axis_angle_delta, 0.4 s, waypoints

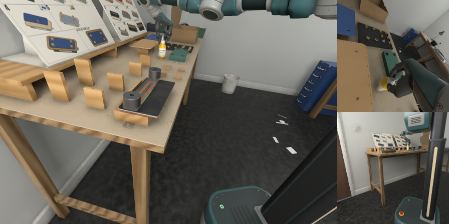R 373 -738 901, -2 0 -100, -91 -42 1, 17, tips 16 30 124, 24 61 125, 7 64 125, -10 42 56, -22 42 51. Base. Camera 533 197 1075, -20 -80 -57, -98 19 8

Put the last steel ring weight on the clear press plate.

position: 0.0 0.1 -0.5; rotation: 0.11 -0.01 -0.99 1.0; gripper: 0.2; thumb: 0.0 0.9 -0.2; index: -0.1 -0.3 -0.1; middle: 0.0 -0.6 -0.2; ring: 0.0 0.0 0.0; little: 0.1 -0.1 0.1
base: 0.0 0.0 0.0
